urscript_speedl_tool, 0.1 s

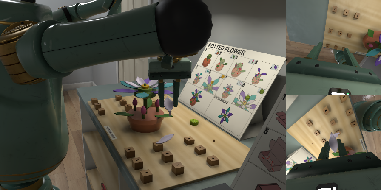R 70 264 708, 1 100 1, -100 1 -7, 26. L -117 204 1140, 1 100 1, 38 1 -93, 70. Base. Camera 434, 0 32 95, 100 1 0

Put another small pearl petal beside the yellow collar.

speedl(in_tool([-0.101, 0.021, -0.032, -0.06, -0.04, -1.84]), a=5) # right
rq_move(215) # right
speedl(in_tool([0.000, 0.000, 0.000, 0.00, 0.00, 0.00]), a=5) # left
rq_move(92) # left
set_base([0.000, 0.000, 0.00])
